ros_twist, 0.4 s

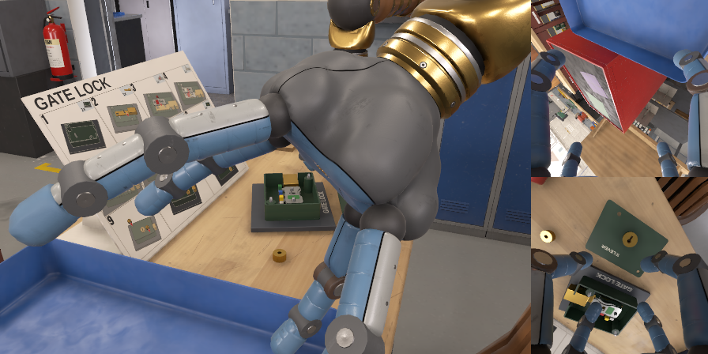R 462 -83 937, 1 0 -100, 17 98 0, 101, tips 0 -65 179, 55 0 179, 0 55 179, -55 0 179. L 586 481 1090, 69 32 -64, -49 -45 -75, 195, tips 0 110 179, 110 0 179, 0 -110 179, -110 0 179. Base. Camera 517 700 1274, 10 -90 -42, -99 -10 -2

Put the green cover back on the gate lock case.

right_twist: {linear: {x: -0.078, y: -0.024, z: -0.004}, angular: {x: 0.01, y: 0.00, z: -0.44}}
right_gripper: {position: 0.061}
right_thumb: {thumb_x: 0.000, thumb_y: 0.040, thumb_z: 0.000}
right_index: {index_x: -0.041, index_y: 0.000, index_z: 0.000}
right_middle: {middle_x: 0.000, middle_y: -0.039, middle_z: 0.000}
right_ring: {ring_x: 0.041, ring_y: 0.000, ring_z: 0.000}
left_twist: {linear: {x: 0.000, y: 0.000, z: 0.000}, angular: {x: 0.00, y: 0.00, z: 0.00}}
left_gripper: {position: 0.195}
left_thumb: {thumb_x: 0.000, thumb_y: 0.000, thumb_z: 0.000}
left_index: {index_x: 0.000, index_y: 0.000, index_z: 0.000}
left_middle: {middle_x: 0.000, middle_y: 0.000, middle_z: 0.000}
left_ring: {ring_x: 0.000, ring_y: 0.000, ring_z: 0.000}
cmd_vel: {linear: {x: 0.000, y: 0.000}, angular: {z: 0.000}}
